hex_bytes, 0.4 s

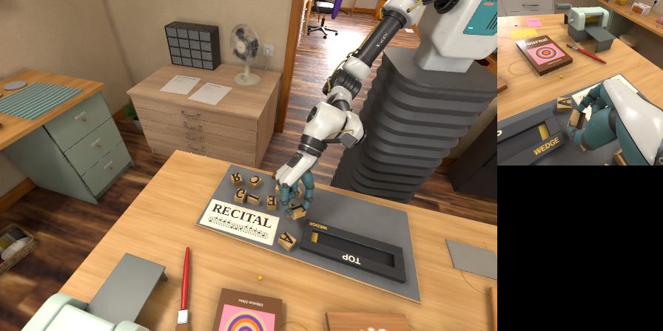R 133 478 336, 19 89 -40, -93 3 -38, 17, tips 15 24 124, 15 68 125, 6 45 63, -10 43 56, -22 42 51. Base. Camera 559, 2 70 71, 100 -2 0

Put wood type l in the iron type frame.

AB559597699880B4A9FB5800800800800800800800800800800800800800800800800800800
